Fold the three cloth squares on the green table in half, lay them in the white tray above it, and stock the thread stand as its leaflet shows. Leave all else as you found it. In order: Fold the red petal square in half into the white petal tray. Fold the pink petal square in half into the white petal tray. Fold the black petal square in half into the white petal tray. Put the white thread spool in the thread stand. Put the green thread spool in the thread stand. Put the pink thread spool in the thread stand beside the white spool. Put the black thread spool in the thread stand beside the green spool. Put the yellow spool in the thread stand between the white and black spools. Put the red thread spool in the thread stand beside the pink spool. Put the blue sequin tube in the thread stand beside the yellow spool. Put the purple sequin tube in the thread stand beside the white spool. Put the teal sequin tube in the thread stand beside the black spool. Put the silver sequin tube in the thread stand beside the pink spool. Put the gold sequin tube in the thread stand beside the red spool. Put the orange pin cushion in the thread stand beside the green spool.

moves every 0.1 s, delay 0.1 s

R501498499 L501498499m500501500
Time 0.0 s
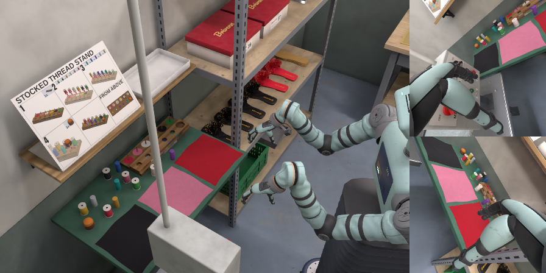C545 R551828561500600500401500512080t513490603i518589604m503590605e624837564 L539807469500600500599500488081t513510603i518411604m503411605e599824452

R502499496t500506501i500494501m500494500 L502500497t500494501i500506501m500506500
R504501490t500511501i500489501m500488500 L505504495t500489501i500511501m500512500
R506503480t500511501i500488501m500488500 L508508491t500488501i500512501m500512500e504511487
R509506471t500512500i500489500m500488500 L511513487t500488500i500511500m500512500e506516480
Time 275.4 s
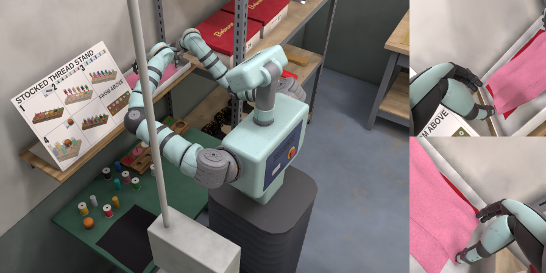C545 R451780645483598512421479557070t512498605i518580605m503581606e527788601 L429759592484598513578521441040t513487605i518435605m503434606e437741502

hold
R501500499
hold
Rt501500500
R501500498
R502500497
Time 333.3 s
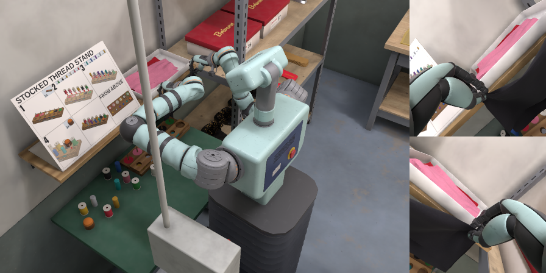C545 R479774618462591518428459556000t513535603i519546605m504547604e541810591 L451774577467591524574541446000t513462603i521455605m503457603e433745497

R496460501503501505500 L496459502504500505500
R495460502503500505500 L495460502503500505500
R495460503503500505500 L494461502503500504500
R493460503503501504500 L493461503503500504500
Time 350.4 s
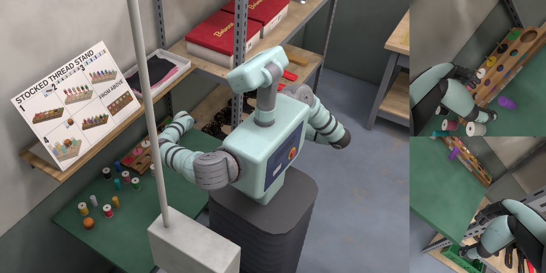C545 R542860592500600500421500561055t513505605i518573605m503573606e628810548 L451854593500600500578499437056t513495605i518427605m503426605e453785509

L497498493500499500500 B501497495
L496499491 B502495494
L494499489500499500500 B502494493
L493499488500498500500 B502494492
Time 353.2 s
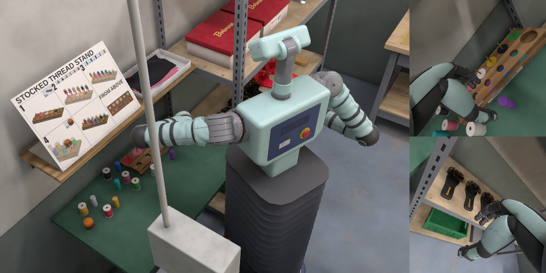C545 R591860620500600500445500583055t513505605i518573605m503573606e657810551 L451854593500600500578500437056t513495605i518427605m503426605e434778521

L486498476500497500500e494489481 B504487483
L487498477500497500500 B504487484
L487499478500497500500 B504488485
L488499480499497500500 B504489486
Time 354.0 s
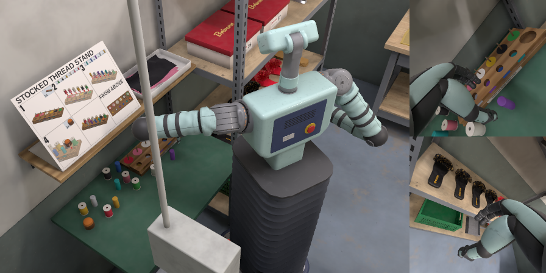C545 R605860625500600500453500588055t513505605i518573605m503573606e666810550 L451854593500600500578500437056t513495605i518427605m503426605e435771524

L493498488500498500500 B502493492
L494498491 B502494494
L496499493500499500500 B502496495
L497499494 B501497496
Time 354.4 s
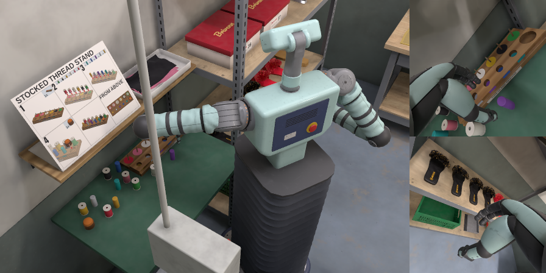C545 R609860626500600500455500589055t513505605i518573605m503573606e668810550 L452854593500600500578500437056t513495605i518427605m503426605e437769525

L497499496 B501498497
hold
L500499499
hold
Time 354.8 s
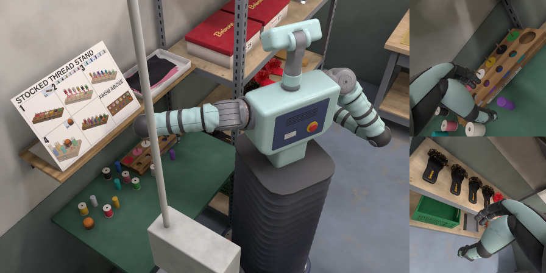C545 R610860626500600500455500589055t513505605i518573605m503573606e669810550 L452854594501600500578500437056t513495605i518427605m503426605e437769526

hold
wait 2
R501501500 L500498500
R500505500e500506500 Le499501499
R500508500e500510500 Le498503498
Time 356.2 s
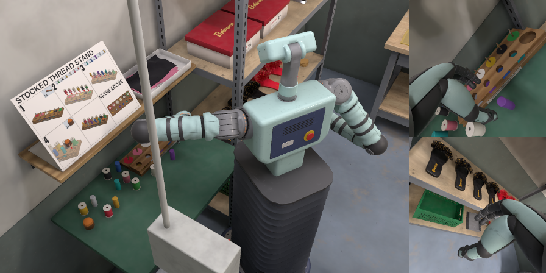C545 R610874626500600500455500589055t513505605i518573605m503573606e669823550 L452854593501600500578500437056t513495605i518427605m503426605e435773524

R500518500e499518500 Le498507496
R500516500e499516500 Le499506497
R500515500e499514500 L500498500e499505498
R501513500e499513500 Le499505498
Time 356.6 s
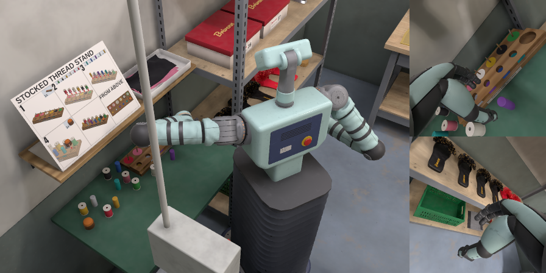C545 R610883626500600500455500589055t513505605i518573605m503573606e668831550 L452854594501600500578500437056t513495605i518427605m503426605e434777522

R501510500e499510500 Le499504498
R500508499e499507500 L501500499e500504499
R500504499e499504500
R501501500
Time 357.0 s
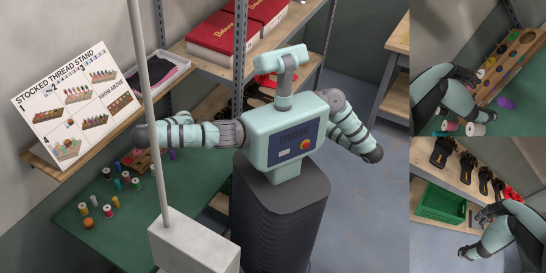C545 R610888626500600500455500589055t513505605i518573605m503573606e668835550 L452854593501600500578500437056t513495605i518427605m503426605e433778521

R501500500
hold
hold
hold
Le500509495
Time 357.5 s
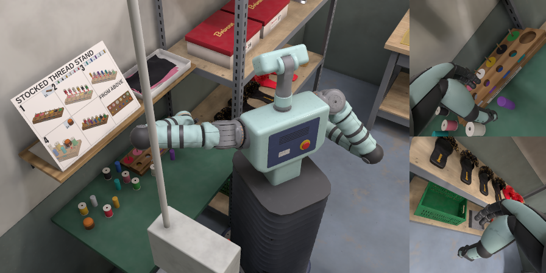C545 R610889626500600500455500589055t513505605i518573605m503573606e668836550 L452854593501600500578500437056t513495605i518427605m503426605e433779521

Le501518492
Le501522488
L500499500e502526487
Le504531488
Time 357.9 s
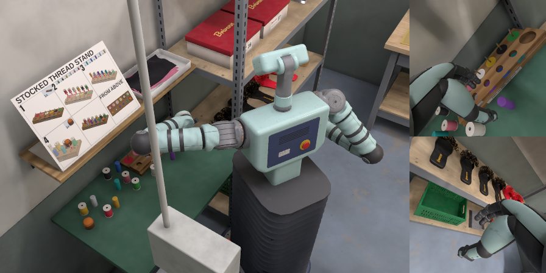C545 R610889626500600500455500589055t513505605i518573605m503573606e668836550 L452854593501600500578499437056t513495605i518427605m503426605e434785518

Le506534488
L501499500e508538488
Le512544488
Le517550490
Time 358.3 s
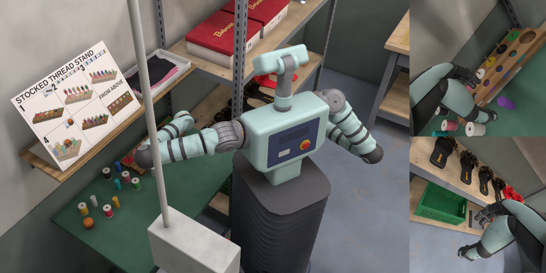C545 R610889626500600500455500589055t513505605i518573605m503573606e668836550 L452854593501600500578499437056t513495605i518427605m503426605e436799512

Le522554492
Le528557496
Le535558501
Le541557507
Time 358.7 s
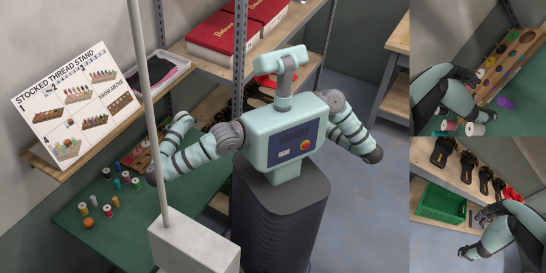C545 R610889626500600500455500589055t513505605i518573605m503573606e668836550 L452854593501600500578499437056t513495605i518427605m503426605e445822509

L500499501e545554513
Le549549519
Le552542524
Le553535528
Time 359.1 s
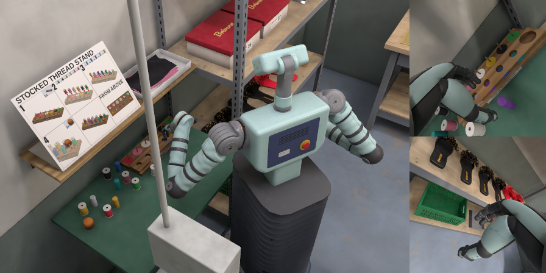C545 R610889626500600500455500589055t513505605i518573605m503573606e668836550 L451854593501600500578499437056t513495605i518427605m503426605e465846513

Le553528532
L501498501e546519531
L501498501e526509518
Le507503506
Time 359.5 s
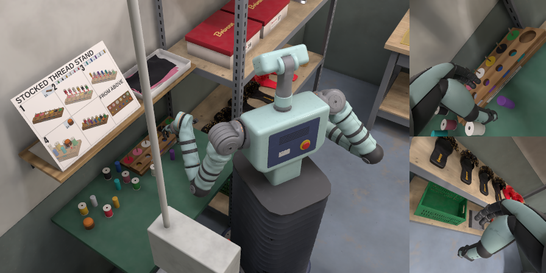C545 R610889626500600500455500589055t513505605i518573605m503573606e668836550 L452854593501600500578499437056t513495605i518427605m503426605e487858526

hold
hold
L499498500t500499500m500501500
L497500496500498500500i500501500
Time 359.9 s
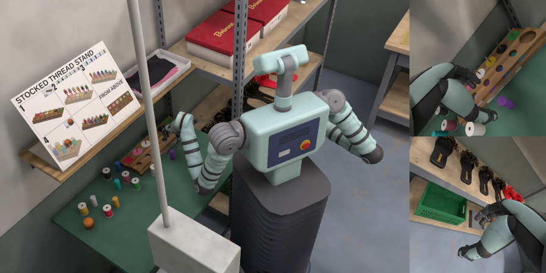C545 R610889626500600500455500589055t513505605i518573605m503573606e668836550 L452854593501600500578499437056t513495605i518427605m503426605e489858527

L493503491500496500500
L486506484500493500500
L480508478500490500500
L476511474500489500500
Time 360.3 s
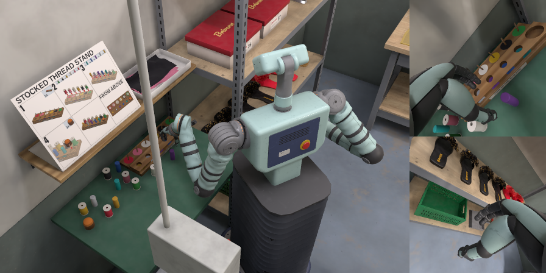C545 R610889626500600500455500589055t513505605i518573605m503573606e668836550 L448856590501600500581499442054t513494605i518427605m503427606e489858524

L475512472500488501500
L478512475500489501500
L481512479500491500500
L485512484500493500500e498496483
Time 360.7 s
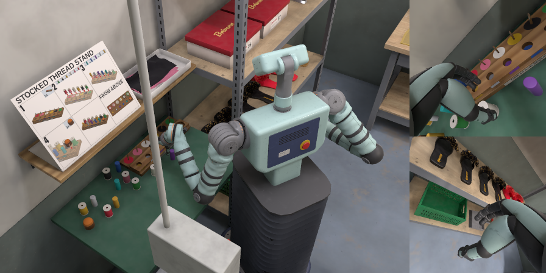C545 R610889626500600500455500589055t513505605i518573605m503573606e668836550 L438861579501600500590499457054t513494605i518427605m503427606e489858515

L488512487500495501500
L490511489500496501500
L492510490500496500500
L494507494
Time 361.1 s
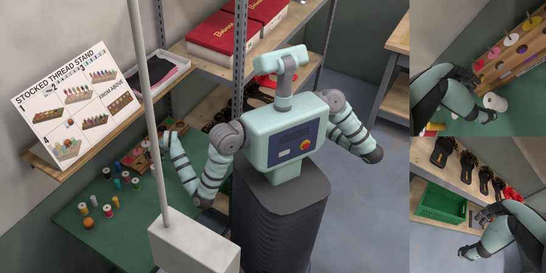C545 R610889626500600500455500589055t513505605i518573605m503573606e668836550 L432867572500600500594500465054t513494605i518427605m503427606e489856508

L496505496500499500500
L498501498500499500500
hold
hold
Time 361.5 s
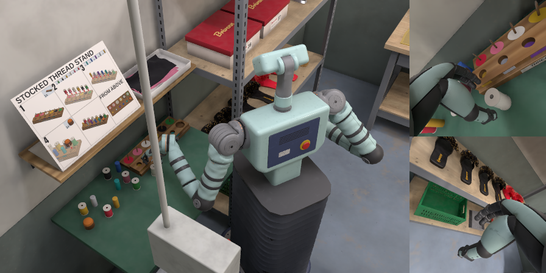C545 R610889626500600500455500589055t513505605i518573605m503573606e668836550 L430870570501600500594499467054t513494605i518427605m503427606e489856506

hold
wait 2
L500500501
hold
hold
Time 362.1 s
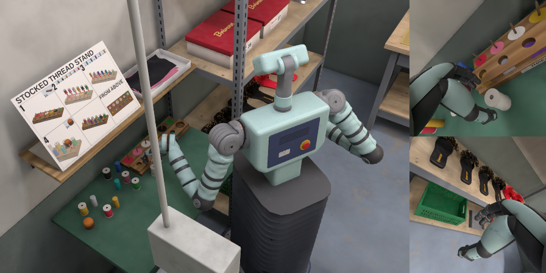C545 R610889626500600500455500589055t513505605i518573605m503573606e668836550 L429870571501600500594500467054t513494605i518427605m503427606e489856506

hold
L501500500t500497500i500502500m500501500
L501502501t500493500i500505500m500503500
L500506501t500497500i500502500m500501500
L500509501t500501500
L500509501m500501500
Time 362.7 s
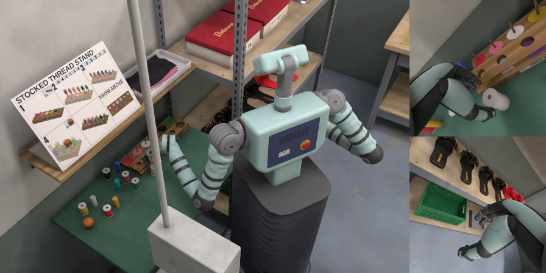C545 R610889626500600500455500589055t513505605i518573605m503573606e668836550 L430872571501600500594499467047t513489605i518431605m503429606e489856506

L500509501m500501500
L500509501
L501509500
L500508500
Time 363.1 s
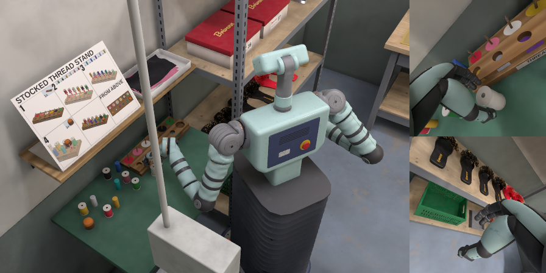C545 R610889626500600500455500589055t513505605i518573605m503573606e668836550 L430876571501600500594499467049t513492605i518430605m503429606e490856505

L500507500
L500504500
L500502500
hold
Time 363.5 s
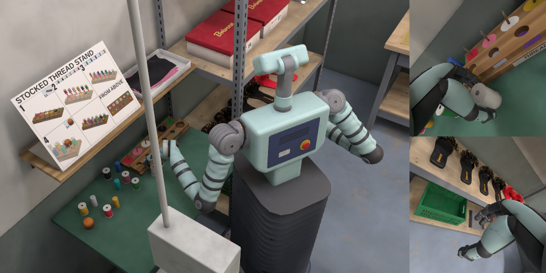C545 R610889626500600500455500589055t513505605i518573605m503573606e668836550 L430880571501600500594499467050t513492605i518430605m503429606e491856504

hold
hold
Lt500495500i500505500m500505500
hold
Li500505500m500505500
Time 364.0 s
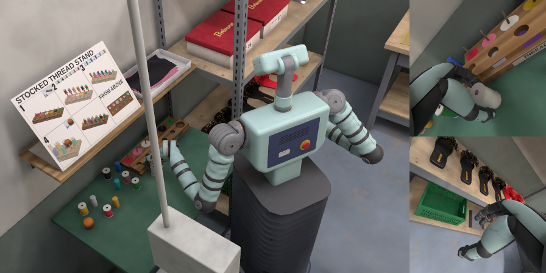C545 R610889626500600500455500589055t513505605i518573605m503573606e668836550 L430880571501600500594499467045t513490605i518432605m503432606e491856504

Lt500496500i500505500m500506500
Lt500496500i500505500m500506500
Lt500496500i500505500m500506500
Lt500496500i500505500m500506500
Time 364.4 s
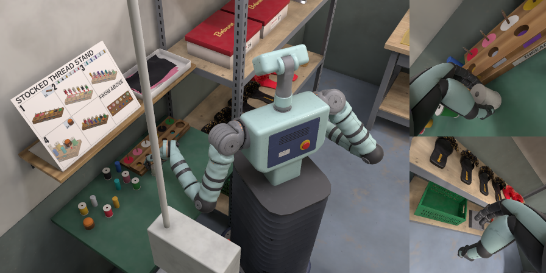C545 R610889626500600500455500589055t513505605i518573605m503573606e668836550 L430880571501600500594499467033t513485605i518439605m503439606e491856504

Lt500496500i500505500m500506500
Lt500499500i500501500m500501500
Lt500494499i500503499m500502499
Lt500488497i500506498m500503498
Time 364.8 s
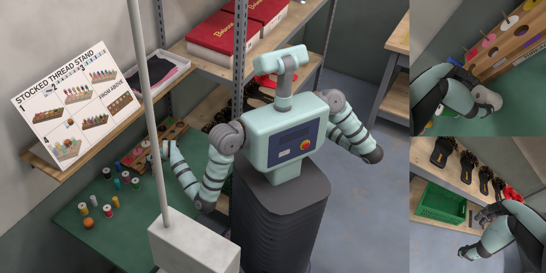C545 R610889626500600500455500589055t513505605i518573605m503573606e668836550 L430880571501600500594499467031t513485605i518441606m503442606e491856504

Lt501485497i500508498m500505498
hold
Lt501486497i499509498m501507498
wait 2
L500495500
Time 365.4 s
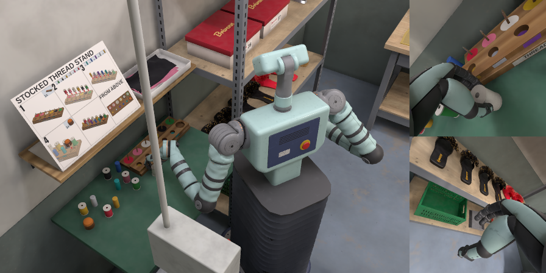C545 R610889626500600500455500589055t513505605i518573605m503573606e668836550 L430880571501600500594499467028t513483604i517442605m504442606e491856504

L500490500
L500484500
L500478501
L498477505e491500511
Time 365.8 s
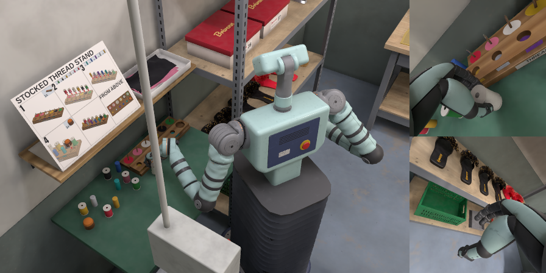C545 R610889626500600500455500589055t513505605i518573605m503573606e668836550 L430875571501600500594500467028t513483604i517442605m504442606e490856505

L496478512499501500500
L492481522499503500500
L489485531500503500500
L488487536500503500500
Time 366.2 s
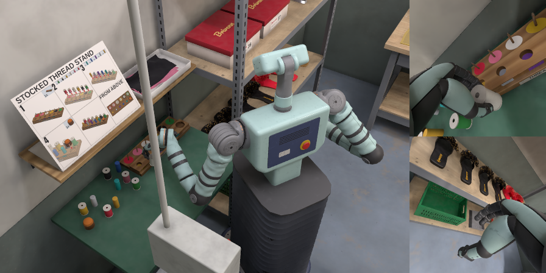C545 R610889626500600500455500589055t513505605i518573605m503573606e668836550 L427867579501600500594499465028t513483604i517442605m504442606e485856513

L488488538500504500500
L487489538501504501500
L488490537501504501500
L489492533500504500500e481489523
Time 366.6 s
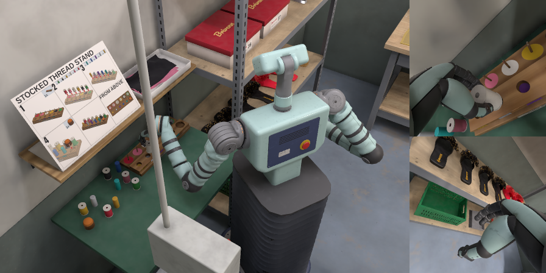C545 R610889626500600500455500589055t513505605i518573605m503573606e668836550 L422863596501600500592499460028t513483604i517442605m504442606e477854528

L490495530500504500500
L490497526501503500500
L491498524501503501500
L492499523501503501500
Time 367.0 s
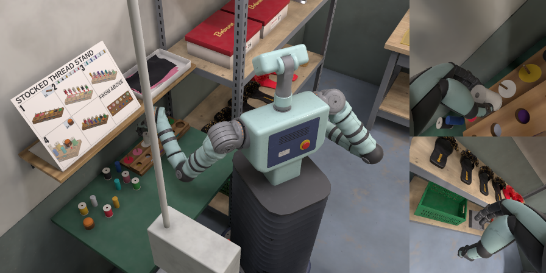C545 R610889626500600500455500589055t513505605i518573605m503573606e668836550 L417861609501600499589499455028t513483604i517442605m504442606e470849538

L493499521501503500500
L495498515
L497498509500501500500
L499498504
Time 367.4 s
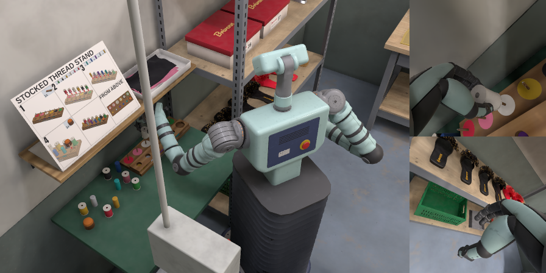C545 R610889626500600500455500589055t513505605i518573605m503573606e668836550 L415861617501600500588499452028t513483604i517442605m504442606e467845544

hold
L501498499501500501500
hold
hold
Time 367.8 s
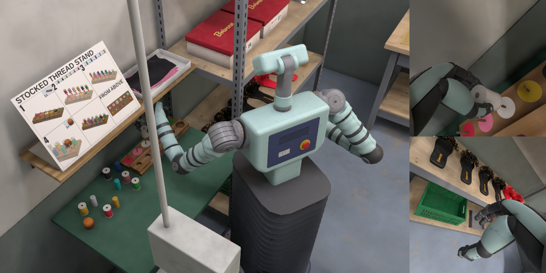C545 R610889626500600500455500589055t513505605i518573605m503573606e668836550 L415861618500600500588500452028t513483604i517442605m504442606e466845545

hold
hold
hold
L501498498
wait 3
L501500499
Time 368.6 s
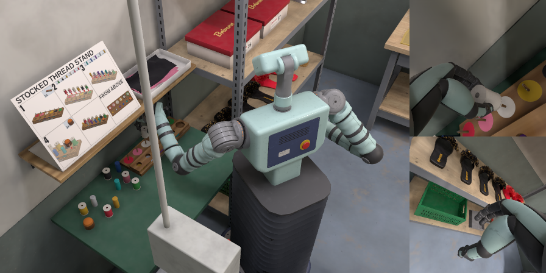C545 R610889626500600500455500589055t513505605i518573605m503573606e668836550 L415861618500600500588500452028t513483604i517442605m504442606e466845545

L500501499
L500503499
L500504498
L500505498
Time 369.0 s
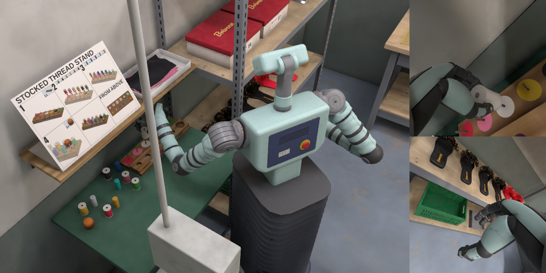C545 R610889626500600500455500589055t513505605i518573605m503573606e668836550 L415863617500600500588500452028t513483604i517442605m504442606e467845544

L500506499
L500506499
L501506499
L501504499
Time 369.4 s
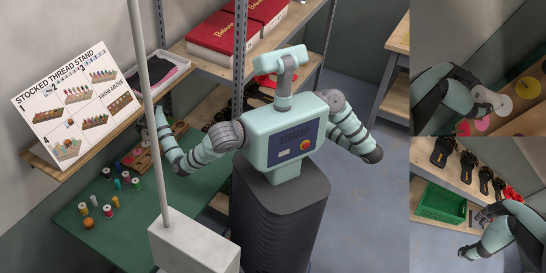C545 R610889626500600500455500589055t513505605i518573605m503573606e668836550 L414866617500600500588500452028t513483604i517442605m504442606e467846543

L501502499
hold
hold
hold
L500500499
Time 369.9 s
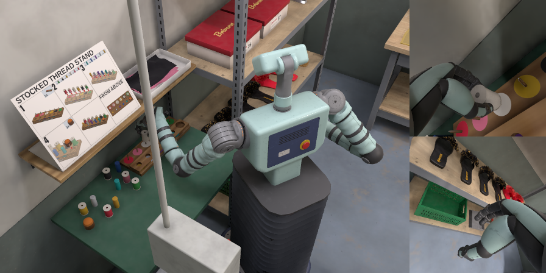C545 R610889626500600500455500589055t513505605i518573605m503573606e668836550 L414868617500600500588500452028t513483604i517442605m504442606e467846543

L500502500
L501505500
L501507499
L501508499
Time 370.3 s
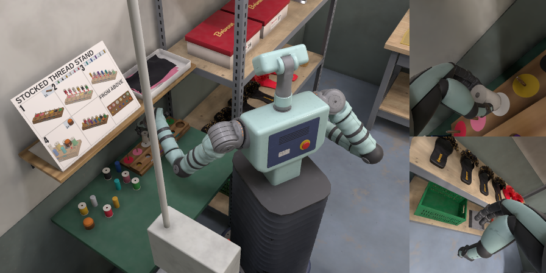C545 R610889626500600500455500589055t513505605i518573605m503573606e668836550 L414871617500600500588500452028t513483604i517442605m504442606e467846542

L501508500
L501507500
L501505499
L501502499
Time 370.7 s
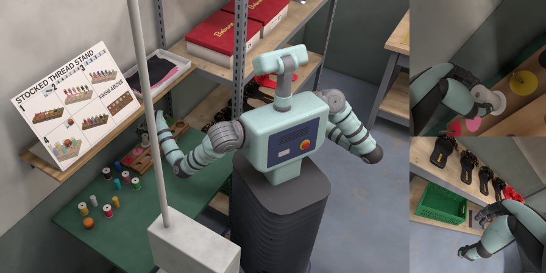C545 R610889626500600500455500589055t513505605i518573605m503573606e668836550 L414874617500600500588500452028t513482604i517442605m504442606e468847541

L502501499
L502500500
hold
hold
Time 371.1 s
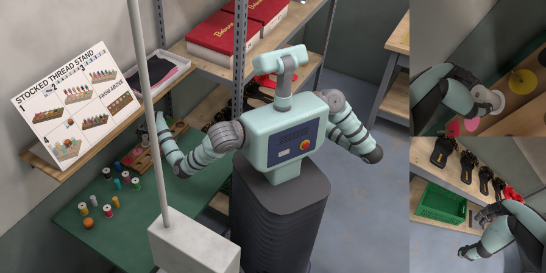C545 R610889626500600500455500589055t513505605i518573605m503573606e668836550 L414875617500600500588500452028t513482604i517442605m504442606e468847541

hold
L501499499
L501500499
L502500500
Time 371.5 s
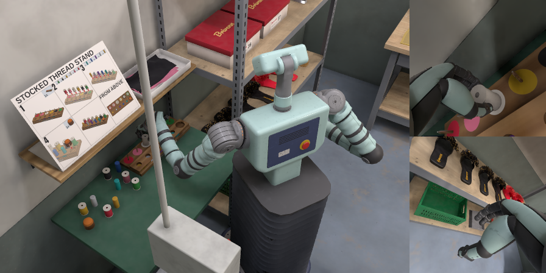C545 R610889626500600500455500589055t513505605i518573605m503573606e668836550 L414875617500600500588500452028t513482604i517442605m504442606e468847541

L502500500
L502500499
L502501499
hold
hold
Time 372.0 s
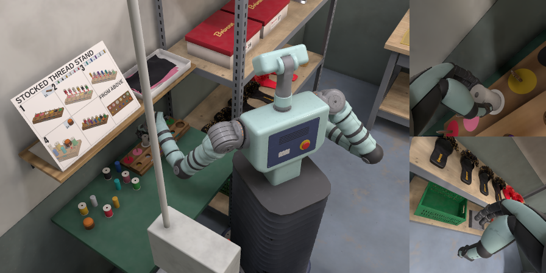C545 R610889626500600500455500589055t513505605i518573605m503573606e668836550 L414876617500600500588500452028t512482604i517441605m504441606e468847541

Lt503484496i500511497m499509497
Lt504474491i500518494m500512495
Lt504469488i500522492m500514494
L501501500t504469488m501514495
L501502500
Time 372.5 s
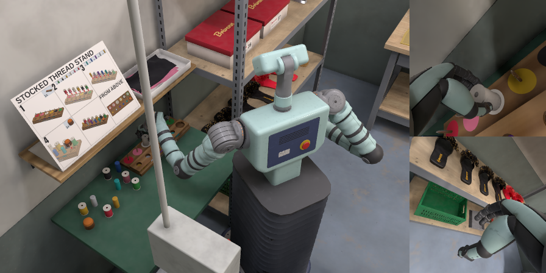C545 R610889626500600500455500589055t513505605i518573605m503573606e668836550 L414876617500600500588500452026t513481604i518442605m503442605e468847541

L501503500
L501504500
L501505500
L501506499
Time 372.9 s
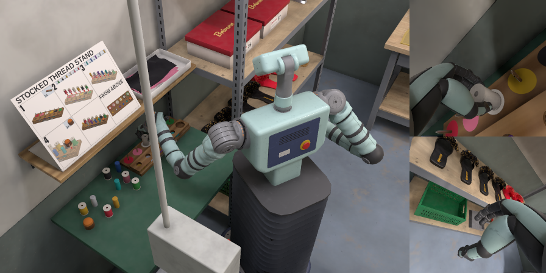C545 R610889626500600500455500589055t513505605i518573605m503573606e668836550 L414876617500600501588500452026t513480604i520442605m503441605e468847541

L501507499
L501507500
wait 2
Lt504474491i497518494m501513495
L501506500t504477493i497516495m501511496
L501504500t503480495i497515496
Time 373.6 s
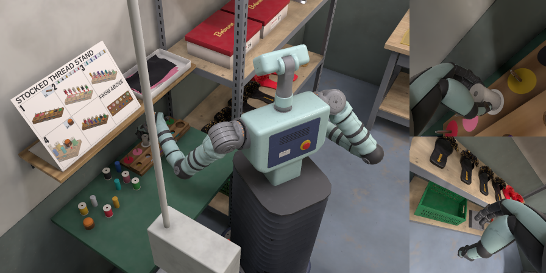C545 R610889626500600500455500589055t513505605i518573605m503573606e668836550 L414876617500600501588501452026t513480604i519442605m502441605e468847541

L501503499t503481495i498514496m501510497
L501501499t503482495i499513496
L501499499t503483496i499512497m501509498
L501497499
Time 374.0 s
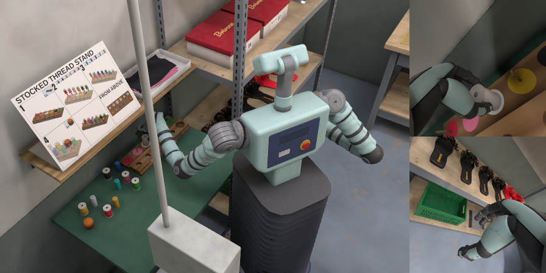C545 R610889626500600500455500589055t513505605i518573605m503573606e668836550 L414876617500600500587500452027t513481604i518442605m503441605e468847541

L502496500t502483496
L502496500t502484496i499512497m501508497
hold
L502496499
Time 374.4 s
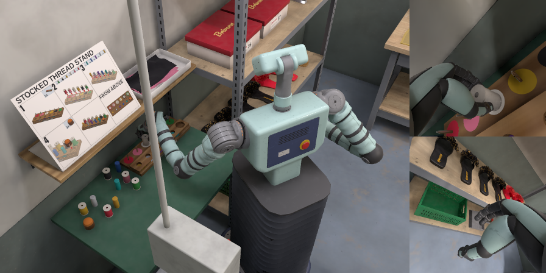C545 R610889626500600500455500589055t513505605i518573605m503573606e668836550 L414875617500600500588500452027t514481604i517441605m503442606e468847541

hold
hold
Lt500485496i500512497
hold
